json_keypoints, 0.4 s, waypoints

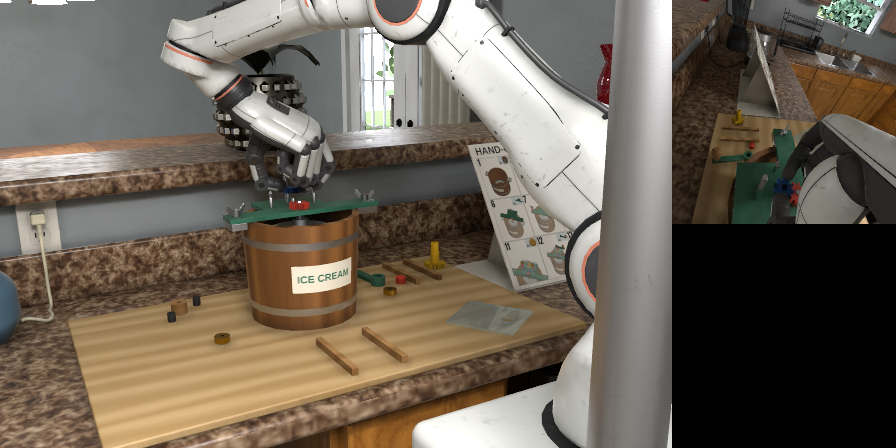R 689 99 215, 25 -12 -96, -46 -89 -1, 10, tips 25 43 154, 25 86 156, 9 64 89, -14 60 79, -31 59 72. Base. Camera -346 516 430, 88 -42 -24, -44 -90 -3
{"arm": {"points": [659.1, 113.5, 330.4, 696.3, 112.7, 215.3, 682.3, 85.8, 215.0], "thumb": [24.7, 43.5, 154.1], "index": [25.1, 86.4, 156.2], "middle": [9.1, 63.8, 88.7], "ring": [-14.0, 60.4, 79.3], "little": [-30.9, 59.5, 72.1]}, "base": [0.0, 0.0, 0.000]}

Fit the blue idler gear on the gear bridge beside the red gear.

{"arm": {"points": [658.0, 112.3, 319.8, 694.2, 108.2, 205.0, 685.0, 90.5, 204.5], "thumb": [24.7, 50.1, 151.8], "index": [26.1, 80.0, 153.7], "middle": [9.1, 63.9, 88.6], "ring": [-14.2, 60.7, 78.9], "little": [-30.3, 59.4, 72.0]}, "base": [-0.1, 0.0, 0.000]}
